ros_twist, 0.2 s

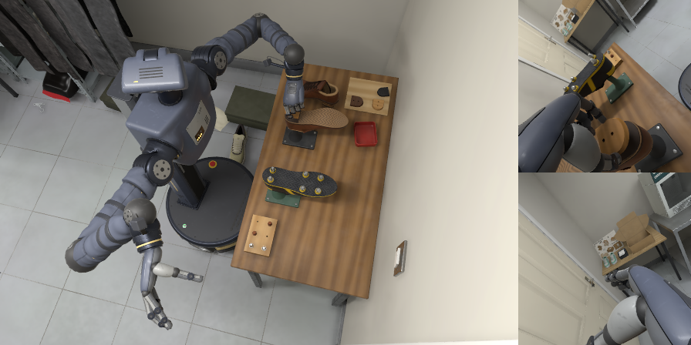R 394 -559 1443, 94 -19 -30, -22 -97 -6, 96, tips 15 -12 123, 21 106 124, 4 106 125, -13 107 122, -28 104 102. L 386 235 1027, 18 2 -98, -13 99 0, 33, tips 14 -13 125, 15 -78 125, 6 -43 68, -10 -42 60, -21 -40 54. Base. Camera 646 -564 2378, -20 35 -92, 93 36 -7

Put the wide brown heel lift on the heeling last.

right_twist: {linear: {x: 0.000, y: 0.000, z: 0.000}, angular: {x: 0.00, y: 0.00, z: 0.00}}
right_gripper: {position: 0.096}
right_thumb: {thumb_x: 0.000, thumb_y: 0.000, thumb_z: 0.000}
right_index: {index_x: 0.000, index_y: 0.000, index_z: 0.000}
right_middle: {middle_x: 0.000, middle_y: 0.000, middle_z: 0.000}
right_ring: {ring_x: 0.000, ring_y: 0.000, ring_z: 0.000}
right_little: {little_x: 0.000, little_y: 0.000, little_z: 0.000}
left_twist: {linear: {x: 0.001, y: -0.001, z: -0.035}, angular: {x: 0.00, y: 0.00, z: 0.00}}
left_gripper: {position: 0.018}
left_thumb: {thumb_x: 0.000, thumb_y: 0.000, thumb_z: 0.000}
left_index: {index_x: 0.000, index_y: 0.000, index_z: 0.000}
left_middle: {middle_x: 0.000, middle_y: 0.000, middle_z: 0.000}
left_ring: {ring_x: 0.000, ring_y: 0.000, ring_z: 0.000}
left_little: {little_x: 0.000, little_y: 0.000, little_z: 0.000}
cmd_vel: {linear: {x: 0.000, y: 0.000}, angular: {z: 0.00}}
